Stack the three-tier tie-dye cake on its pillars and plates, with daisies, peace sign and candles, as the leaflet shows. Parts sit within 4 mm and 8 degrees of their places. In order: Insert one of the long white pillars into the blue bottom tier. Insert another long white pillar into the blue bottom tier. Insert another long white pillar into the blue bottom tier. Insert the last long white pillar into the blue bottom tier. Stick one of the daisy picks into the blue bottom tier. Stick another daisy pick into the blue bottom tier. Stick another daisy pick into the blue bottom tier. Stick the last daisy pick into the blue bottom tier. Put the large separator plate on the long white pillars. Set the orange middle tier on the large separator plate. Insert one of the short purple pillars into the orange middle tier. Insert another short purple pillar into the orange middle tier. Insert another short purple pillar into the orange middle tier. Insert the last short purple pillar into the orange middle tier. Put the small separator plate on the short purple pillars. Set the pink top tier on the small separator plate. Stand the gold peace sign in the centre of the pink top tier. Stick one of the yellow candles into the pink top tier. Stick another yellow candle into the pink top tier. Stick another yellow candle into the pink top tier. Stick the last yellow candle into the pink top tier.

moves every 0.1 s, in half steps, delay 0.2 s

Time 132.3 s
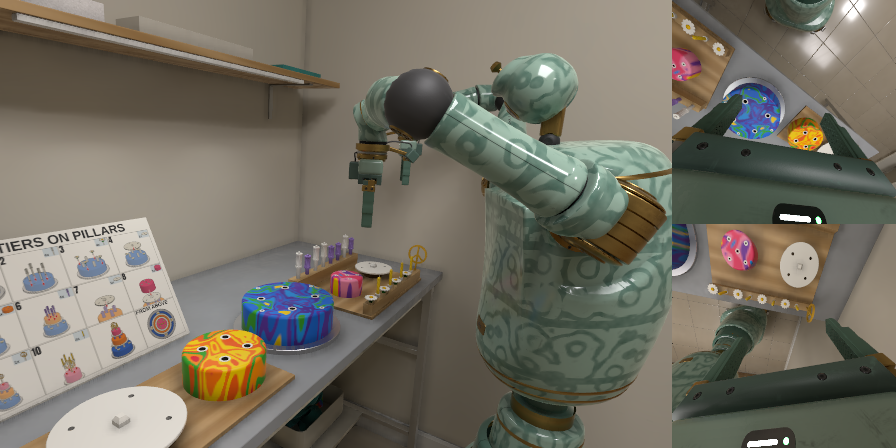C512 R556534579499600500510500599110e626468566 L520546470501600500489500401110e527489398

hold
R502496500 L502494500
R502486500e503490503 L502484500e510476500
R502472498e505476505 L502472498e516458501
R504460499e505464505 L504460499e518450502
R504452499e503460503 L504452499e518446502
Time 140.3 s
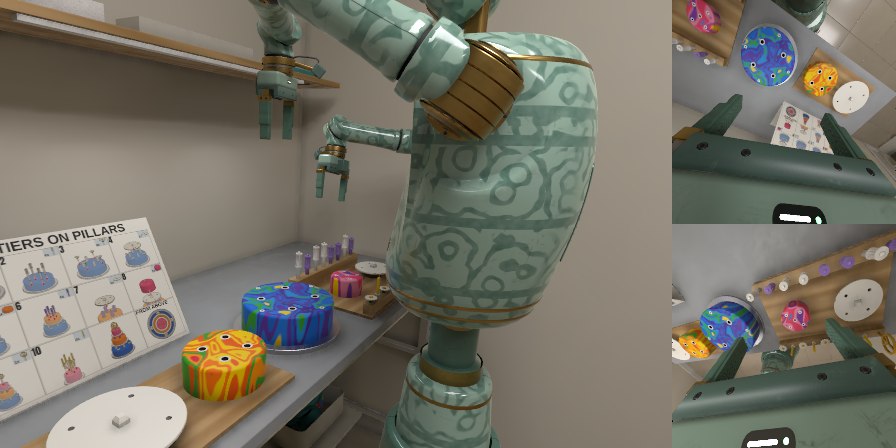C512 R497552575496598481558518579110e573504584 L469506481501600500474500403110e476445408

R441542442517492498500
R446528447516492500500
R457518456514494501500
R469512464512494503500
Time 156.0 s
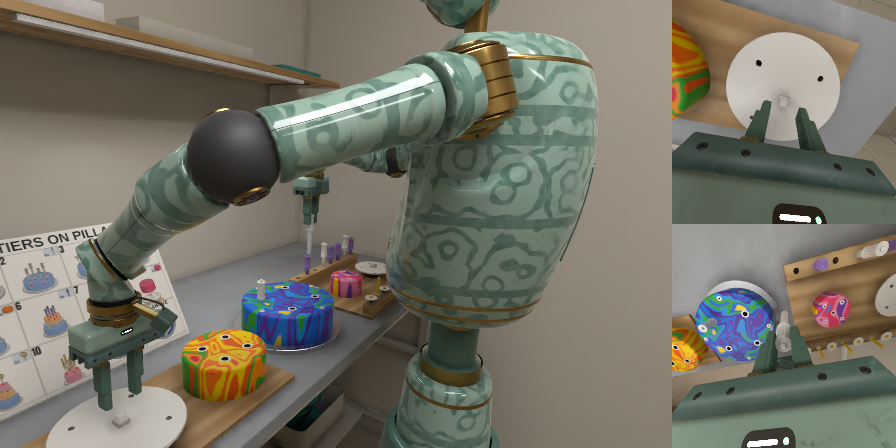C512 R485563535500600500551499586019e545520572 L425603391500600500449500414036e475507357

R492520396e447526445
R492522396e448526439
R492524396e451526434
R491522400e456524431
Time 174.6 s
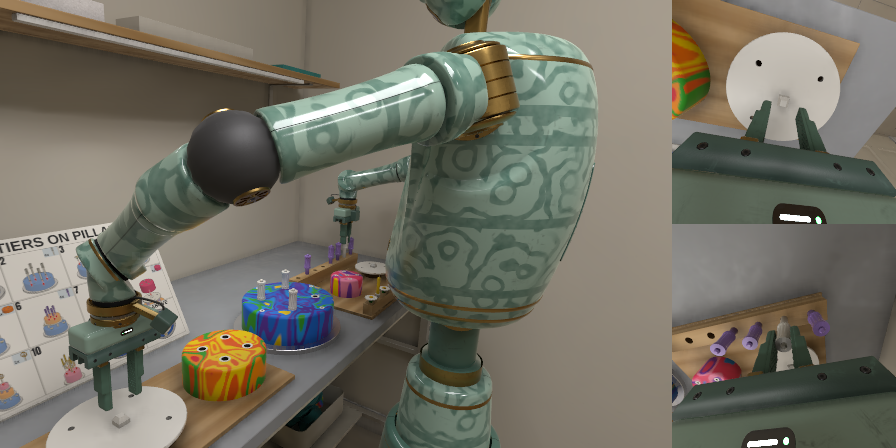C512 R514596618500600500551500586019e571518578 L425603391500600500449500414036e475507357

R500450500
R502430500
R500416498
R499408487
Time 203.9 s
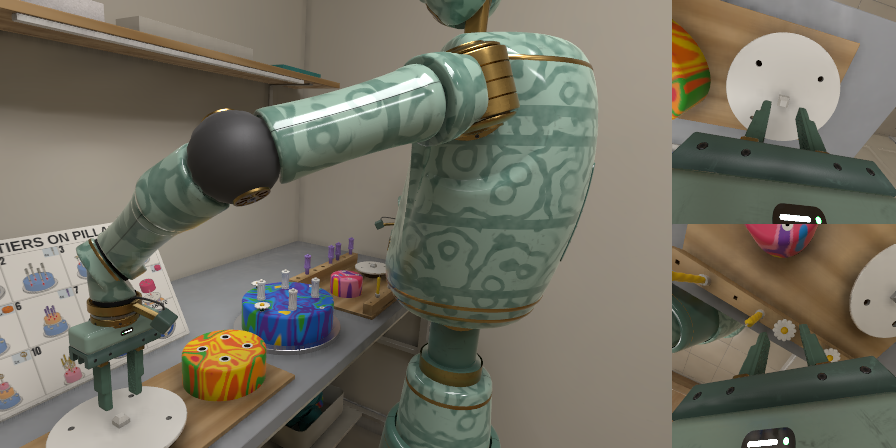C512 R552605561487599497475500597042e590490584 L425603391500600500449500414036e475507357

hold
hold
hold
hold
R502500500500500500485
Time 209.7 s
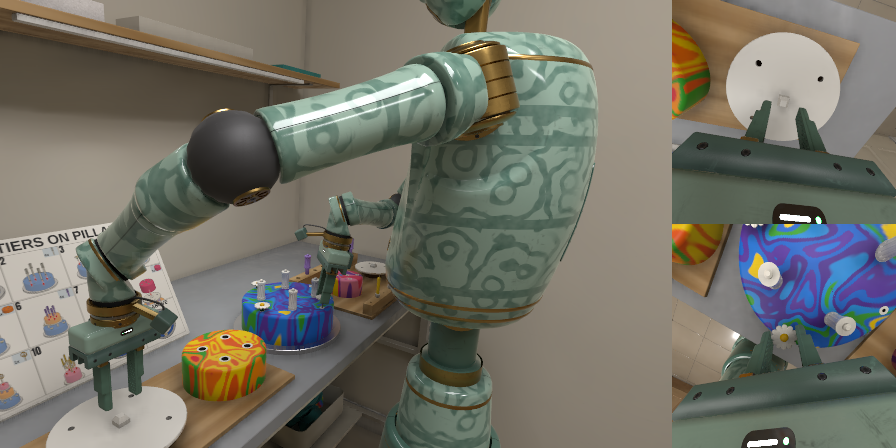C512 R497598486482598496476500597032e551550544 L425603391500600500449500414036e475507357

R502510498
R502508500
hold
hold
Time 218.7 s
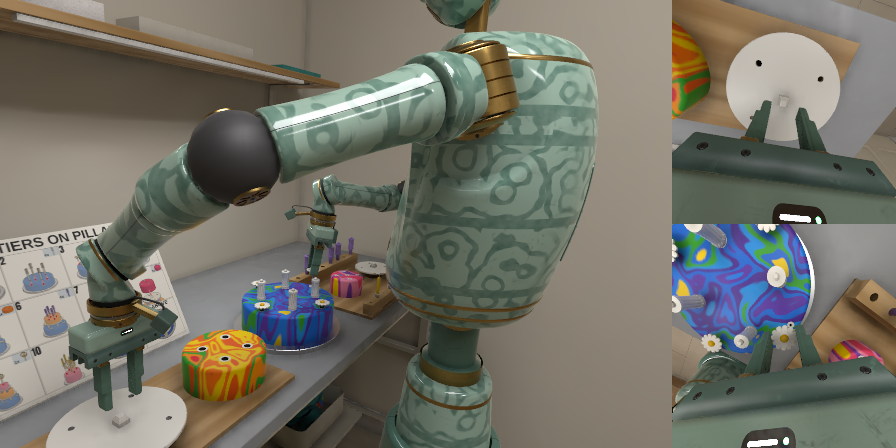C512 R489591517487599496475500597032e557542558 L425603391500600500449500414036e475507357

R502500502
R501504506500500502500
R500506508
R500506508500500502500
R500506508499500504500
R500506508
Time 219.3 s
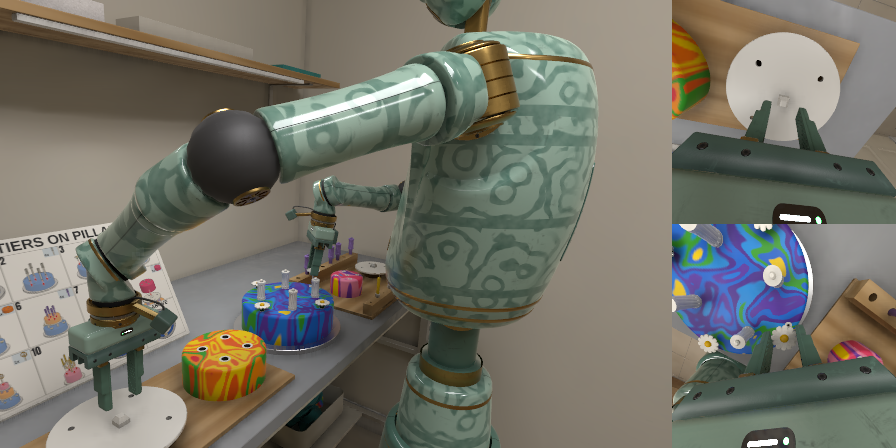C512 R489592518486599496475500597032e558542559 L425603391500600500449500414036e475507357

R499504504
R498504500
R498504498e502508492
R498506500
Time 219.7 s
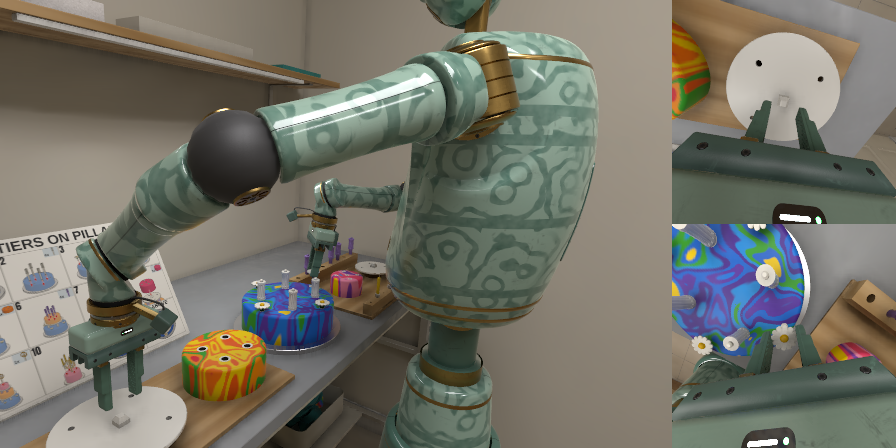C512 R489593520484599496475500597032e560542559 L425603391500600500449500414036e475507357

R500508500
R502508500
R502510500
R502512500
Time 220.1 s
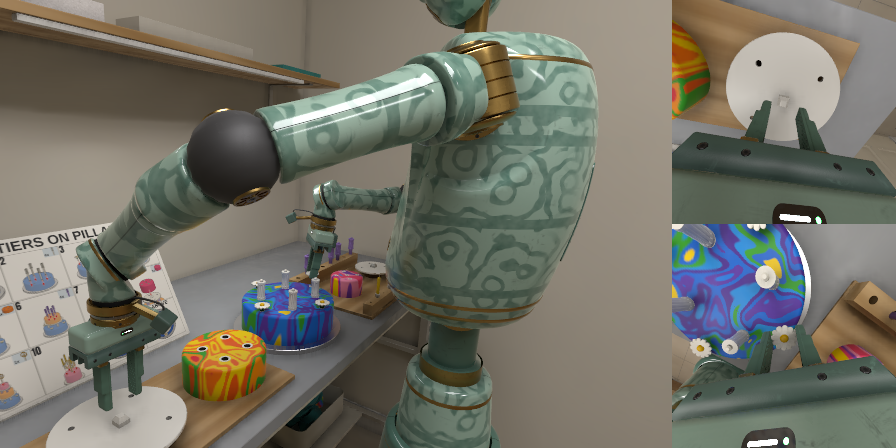C512 R488595520484599496475500597032e560543558 L425603391500600500449500414036e475507357

R502512500
R502510500
R502510500
R502512500
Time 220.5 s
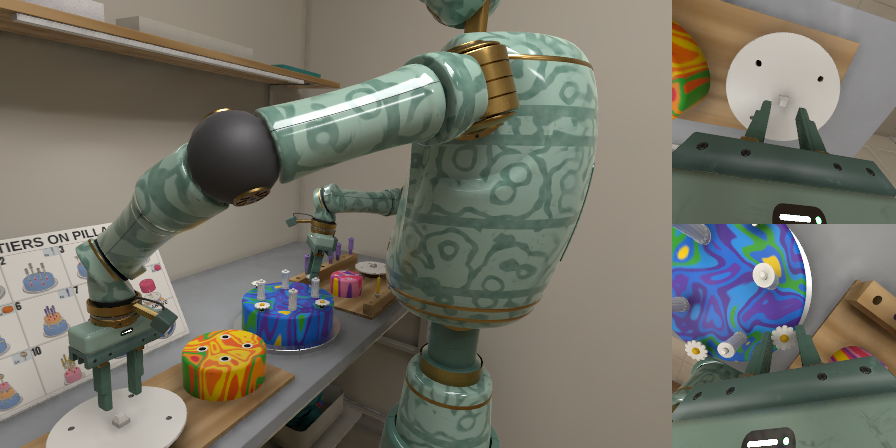C512 R489597520484599496475500597032e560544557 L425603391500600500449500414036e475507357

R502510500
R502506500
hold
hold
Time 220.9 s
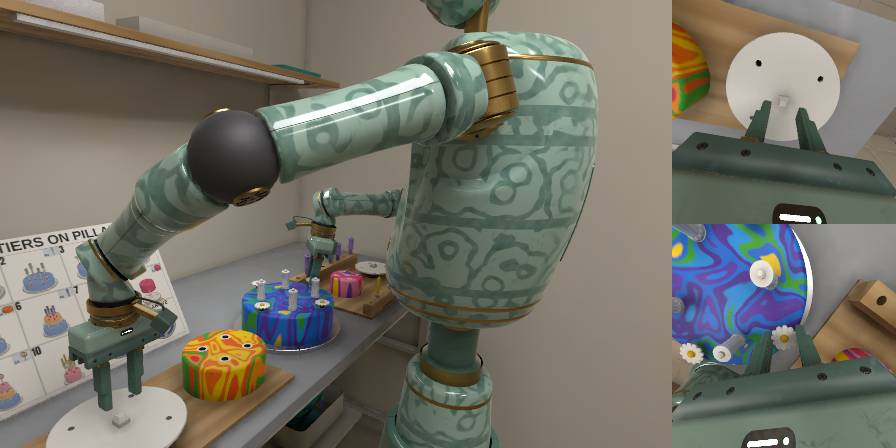C512 R489599520484599496475500597032e561544557 L425603391500600500449500414036e475507357

R500500500
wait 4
R502500500500500500514
hold
hold
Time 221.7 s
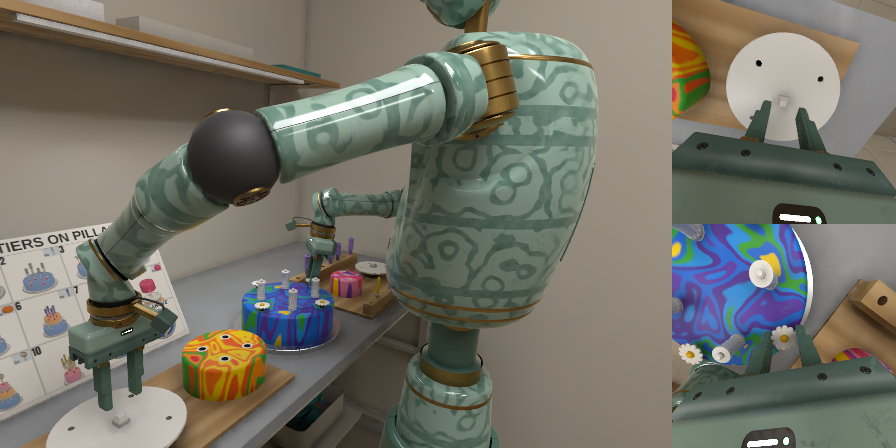C512 R489600520484599496475500597032e561544557 L425603391500600500449500414036e475507357

R500498500
R500492500 L500504500
R500482500 L498516502
R502466500498504498500 L495528503
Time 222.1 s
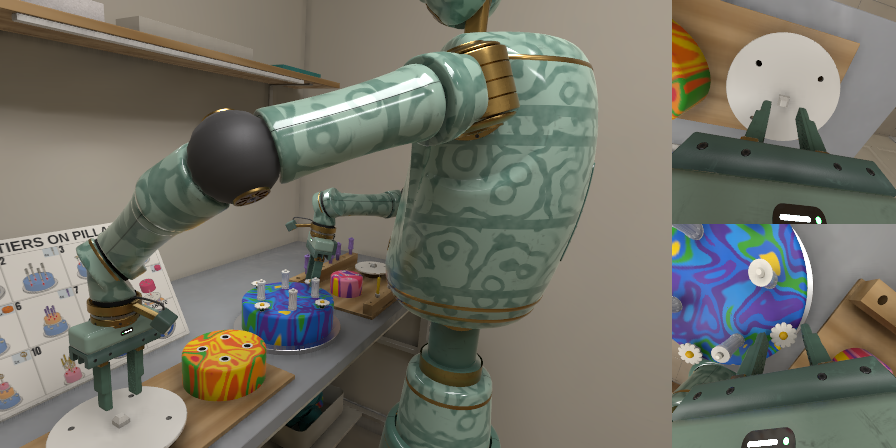C512 R489600520485599496475500597046e561544557 L425603391500600500449500414036e475507357

R503446503499514496500 L496538501
R503430503499524494500 L500538502500502502500
R505420505500530492500 L500530500
R510416512500532490500 L500518498
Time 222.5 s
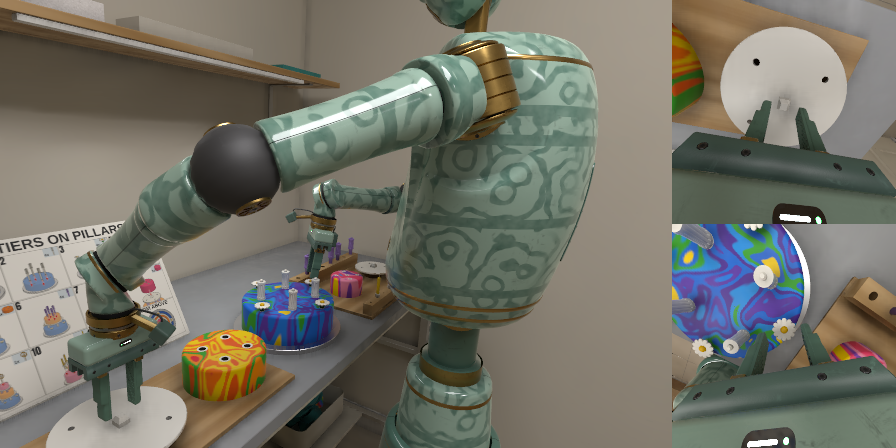C512 R489592520485599496480501598046e559542559 L425608392501600500449500414036e475511361

R516418520500534490500
R526428532500534490500
R537442547499534487500
R543468557499534487500
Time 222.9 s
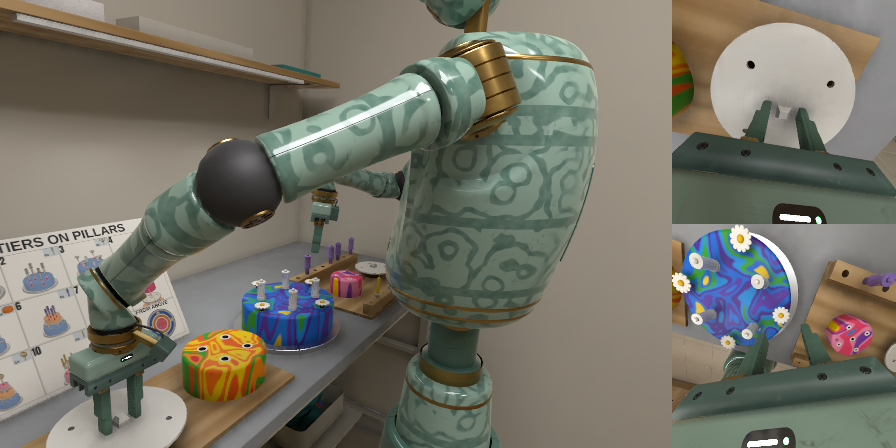C512 R491574522490600499504501600046e553534565 L425613391500600500448500415036e475514363

R542500558500532490500
R536520549500524492500
R524526530499516496500e534500505
R513520515500508498500e521508498
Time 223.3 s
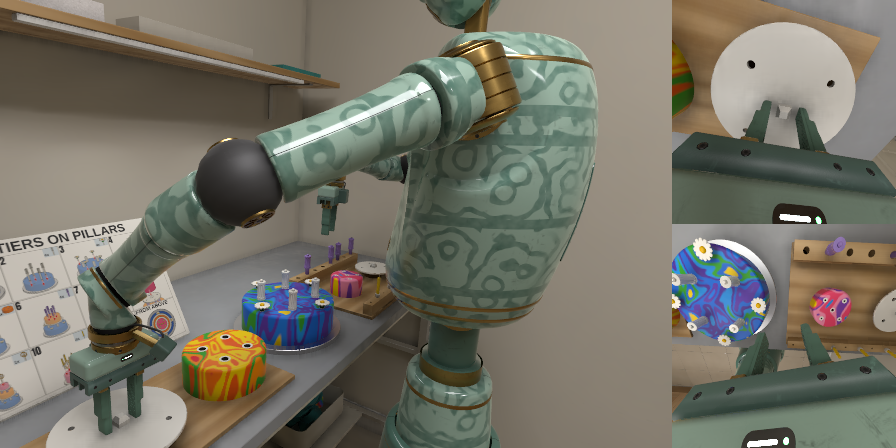C512 R499567534498600500529500596046e559524574 L425613392500600500448500415036e475514363

hold
hold
R500500500
hold
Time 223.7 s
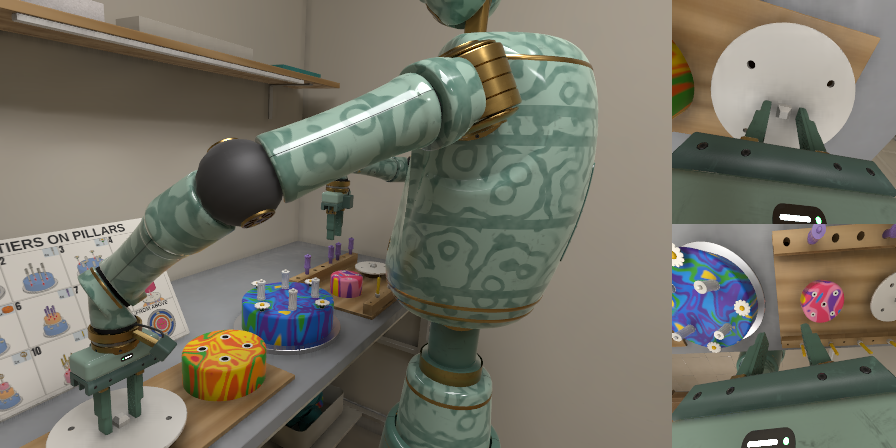C512 R503571538500600500535500593046e564524575 L425613392500600500448500415036e475514363

L500500500500500500464
hold
hold
L502498500
L502492500
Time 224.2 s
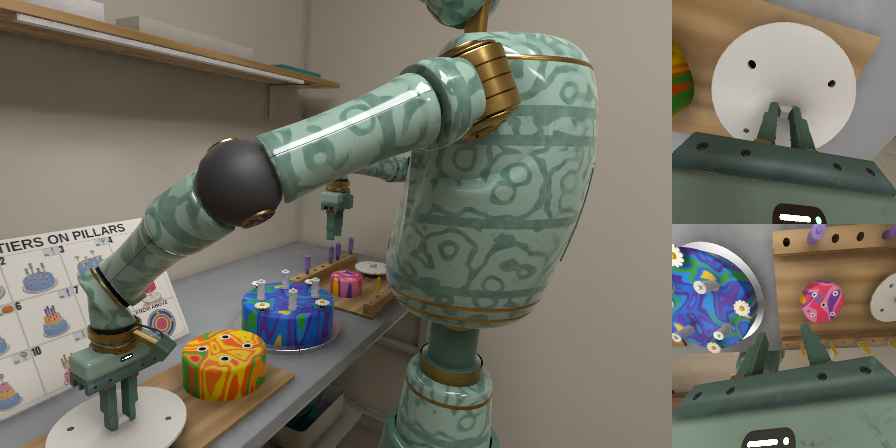C512 R503571538500600500535500594046e564524575 L425613392500600500448500415017e475514363

L500482500
L503460505
L507436514
L515422532
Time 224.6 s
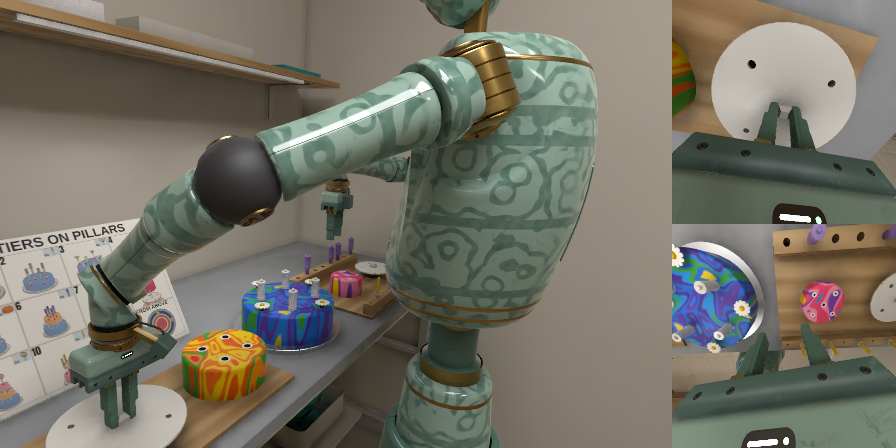C512 R503571538500600500535500594046e564524575 L425611392500600500448500415018e475513362

L527422553e491450486
L536430571
L542440581
L542452587
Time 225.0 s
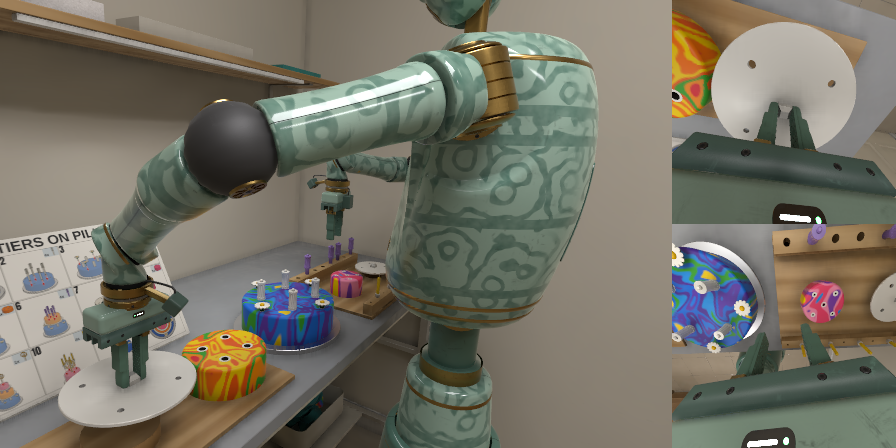C512 R503571538500600500535500594046e564524575 L428597398499600500448499414018e474503357

L545462592
L546472596
L546482596
L546486596502498500500e478490563
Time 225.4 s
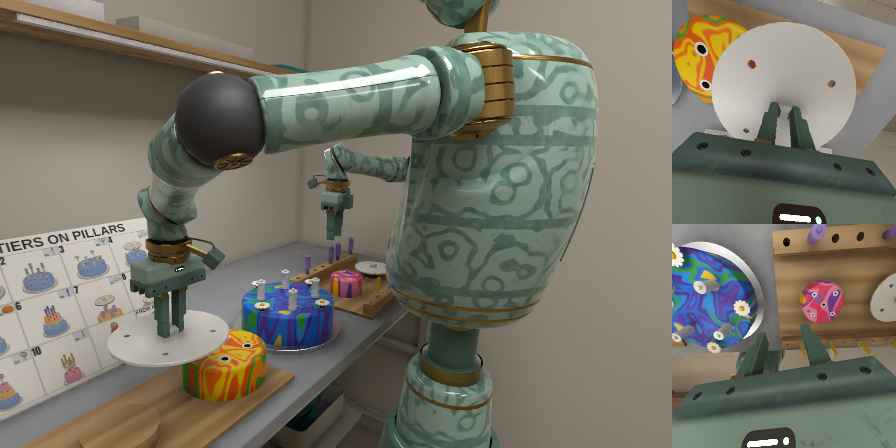C512 R503571538500600500535500594046e564524575 L437586417500600500448499414018e471498361

L546490596e481494568
L548494597
L548496597
L546498596
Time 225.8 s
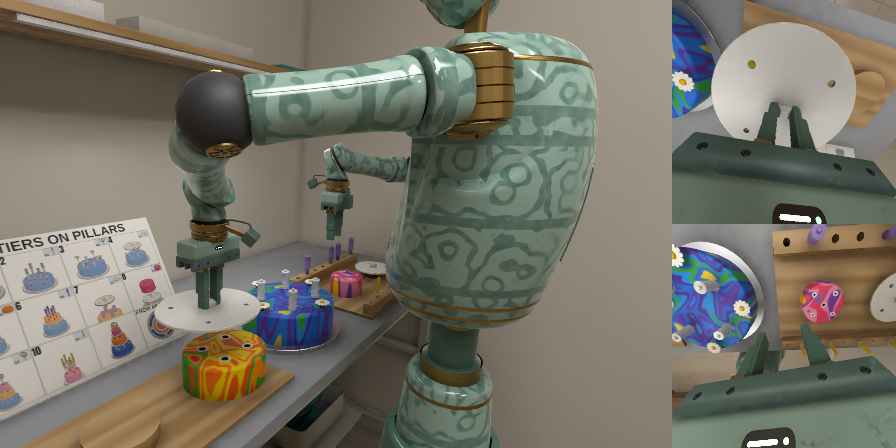C512 R503571538500600500535500594046e564524575 L447583438499600500449500414018e467497375

L546500596
L546502596
L547504594
L547504594
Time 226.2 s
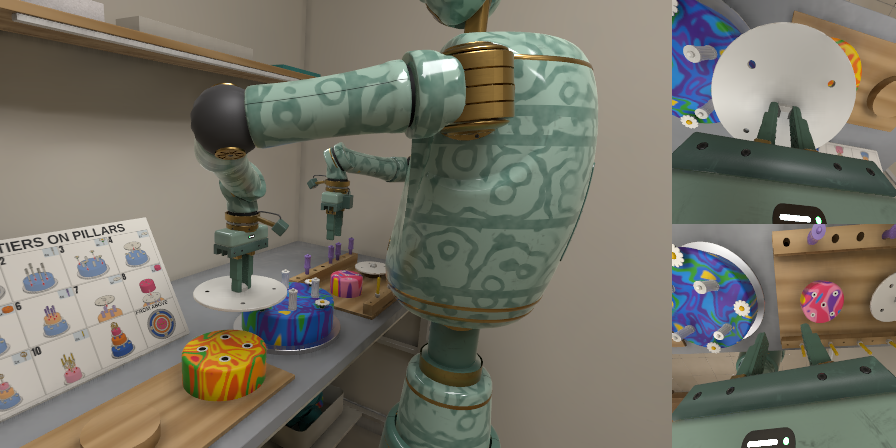C512 R503571538500600500535500594046e564524575 L458583459500600500449500414018e465498393

L547506594
L547508594
L544510589
L535510573
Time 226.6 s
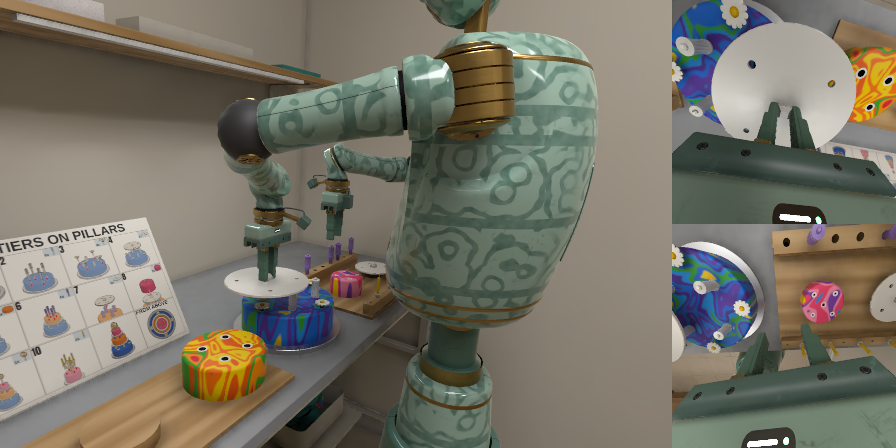C512 R503571538500600500535500594046e564524575 L468584480500600500449500414018e469501413

L526510551
L514506530
L504502511
L500500500500500500500
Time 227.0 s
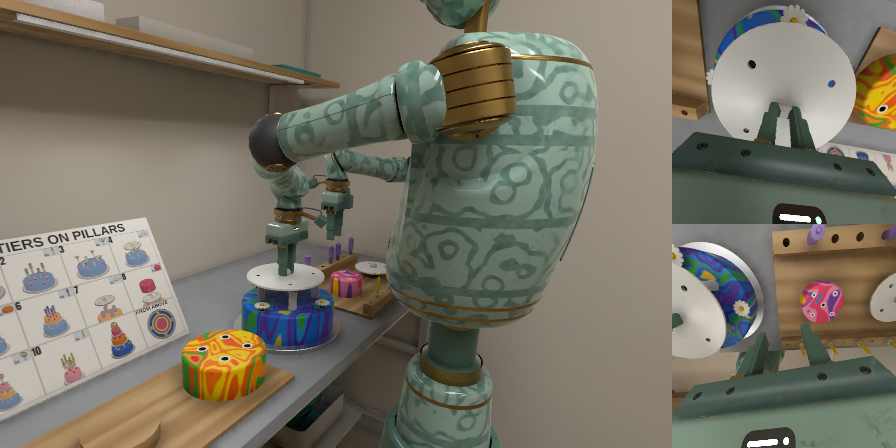C512 R503571538500600500535500594046e564524575 L476587496500600500449500414018e476505428

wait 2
L500498500
hold
L504498499
L507500497
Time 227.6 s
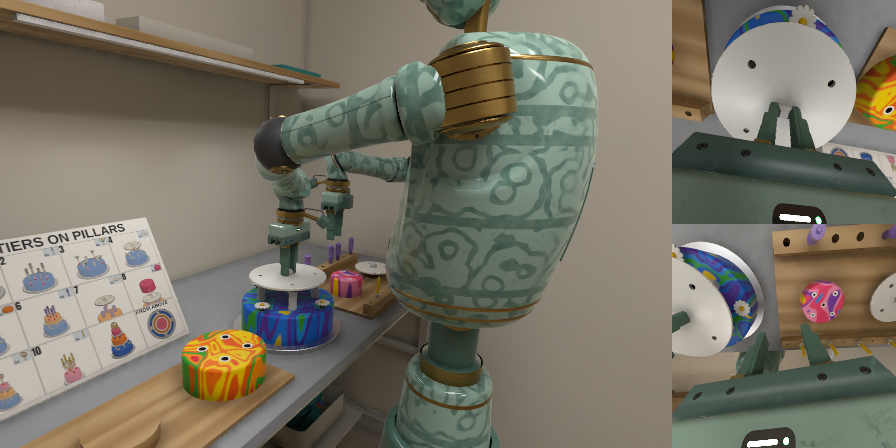C512 R503571538500600500535500594046e564524575 L476587498500600500449500414018e477506430

L504504499
L502508500
L500508500
L500508498
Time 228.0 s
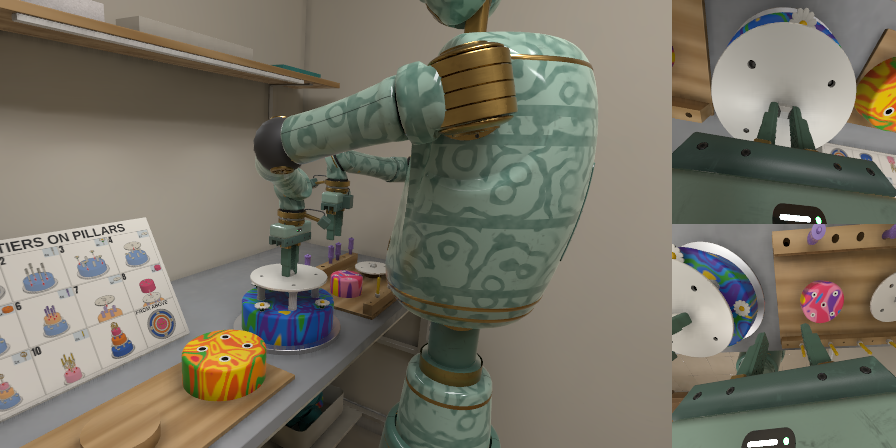C512 R503571538500600500535500594046e564524575 L477588498500600500449500414018e478506430

L500506498
hold
hold
R500500500500500500530 L502502500500500500540
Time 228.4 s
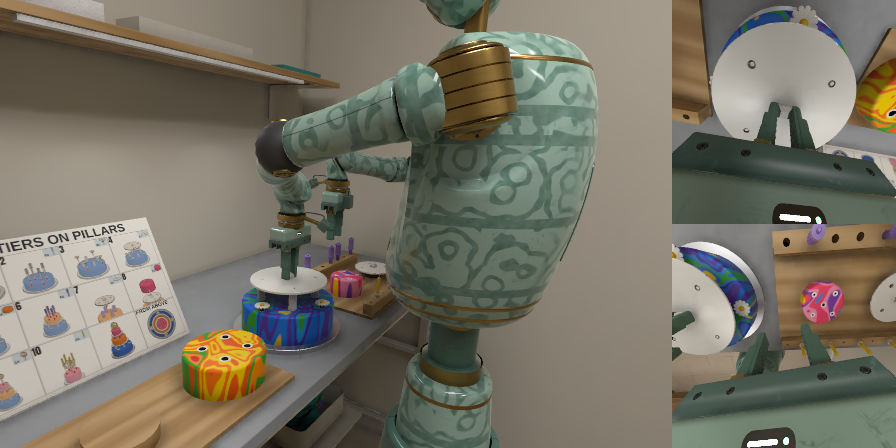C512 R503571538500600500535500594046e564524575 L477590497500600500449500414018e478507430

L500502500500500500540
L500502500500500500540
L500500498500500500518
hold
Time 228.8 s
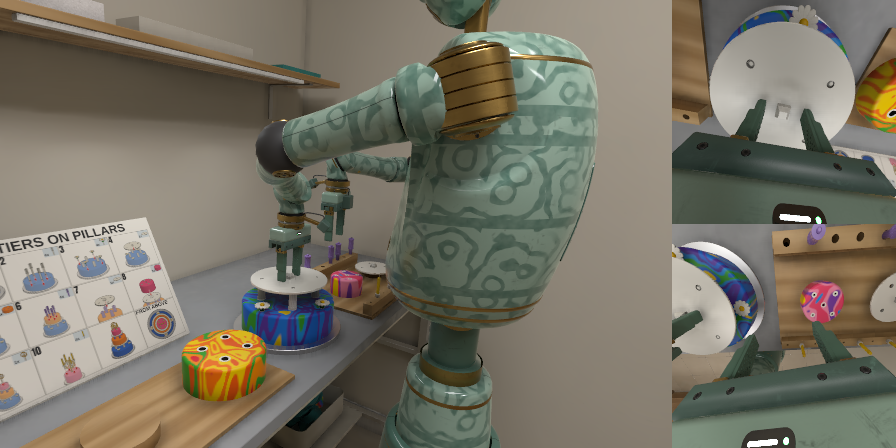C512 R503572538500600500535500594076e564524575 L477590498500600500449500414058e478507430

hold
L502500500
R499498494 L502488500
R497498487 L502472500
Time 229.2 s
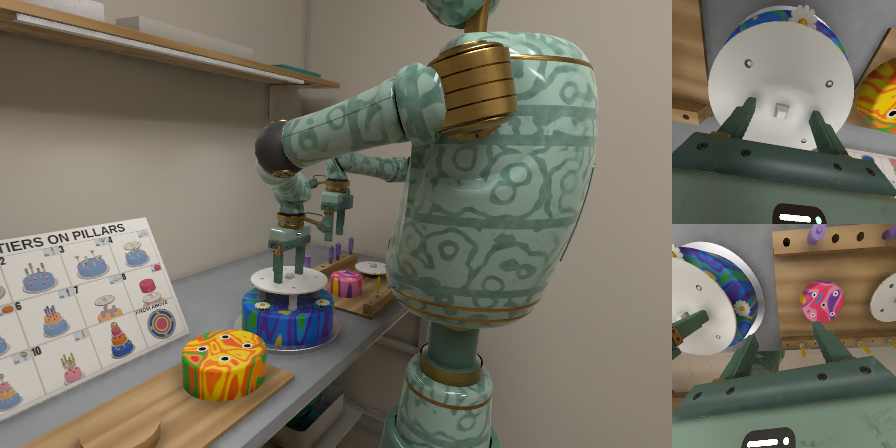C512 R503572538500600500535500594076e564524575 L477590497500600500449500414075e478507429

R491498476500498500500 L497456495500508500500
R487496464500494500500 L494448490500516500500e482460488
R485496456500488500500 L488448479498524500500e478460477
R483496447500484500500 L484454470498532500500
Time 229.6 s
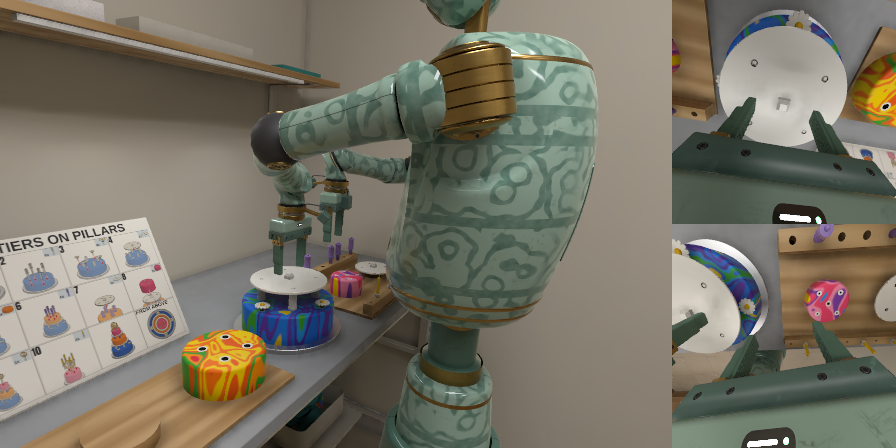C512 R501571534500600500534500594076e562525574 L477583497500600500445500416076e476504428

R480496442500484500500 L480464463500536500500
R478496440500482500500 L475472458500536500500
R481496438500482500500 L471482453498536500500
R481496438500482500500e453518463 L472488451498536500500
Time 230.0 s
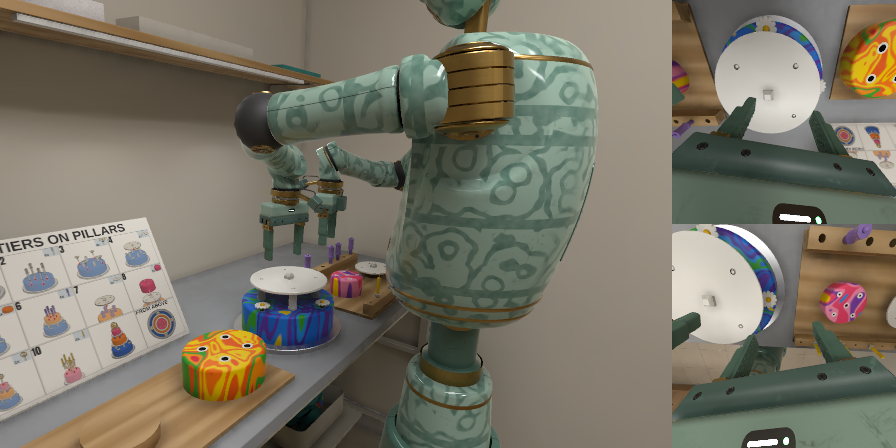C512 R497571523500600500523500597076e552528569 L473574490500600500427500432076e471497422

R480498440500482500500 L472496451498534500500
R478500440500482500500 L470500448498534500500
R478502440500482500500 L470504448500536500500
R480502440498482502500 L470508450500536500500
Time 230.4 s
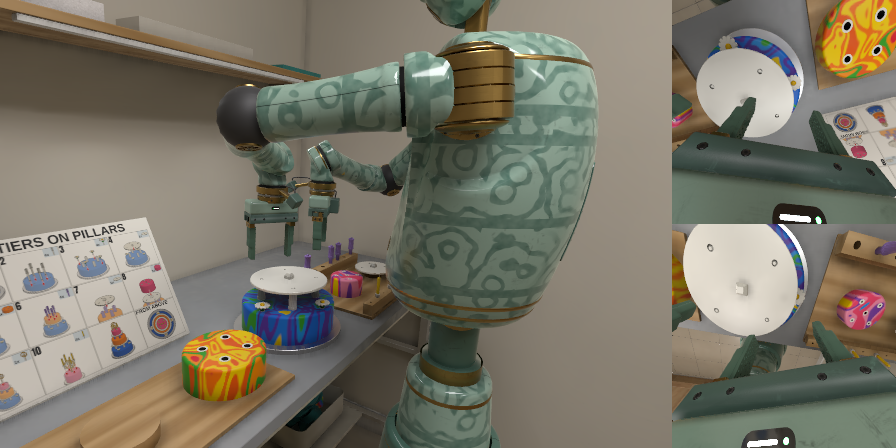C512 R492571509500600501509499600076e541532561 L466572479500600500411500454076e467496411

R480504440498482502500e465518453 L472510451498534500500
R480504440500482502500e466518450 L474512451498534500500
R480506440500482500500e468514448 L474514451500536500500
R480508440500482500500e471512446 L472516451500536500500
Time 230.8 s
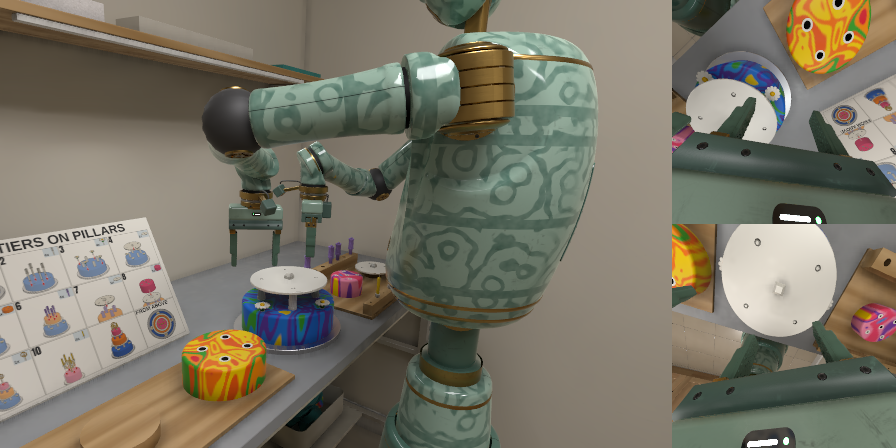C512 R488572496500600500495500600076e532534552 L460574469500600500402500480076e466498400

R482510443500482502500e475514447 L471518453500536500500
R482512443500482502500e479514446 L473520453500536500500
R482514443500482500500e482514443 L473520453500534500500
R480516442500482502500 L473520453498534500500
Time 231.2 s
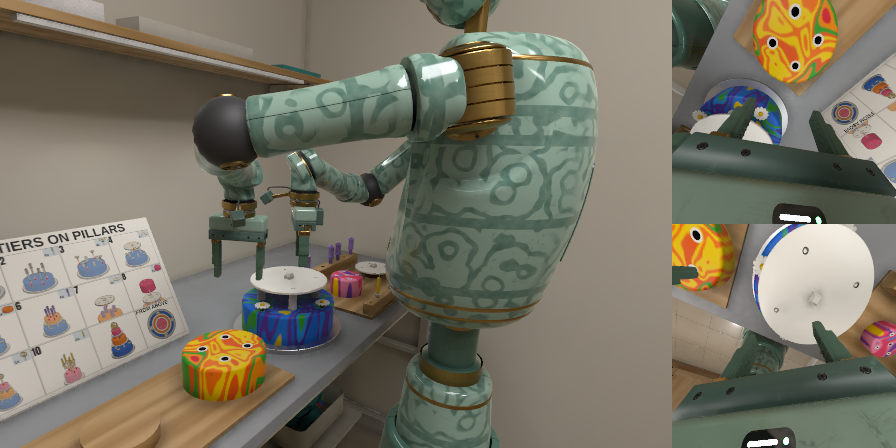C512 R483574484500600500482500598076e525537540 L453578458500600500400500507076e466501390

R480520442500482502500 L473522453498536500500
R482522443500482502500 L473524453500536500500
R481524445500482502500 L473524455500536502500
R483528449500482502500e501514441 L475524456500536502500
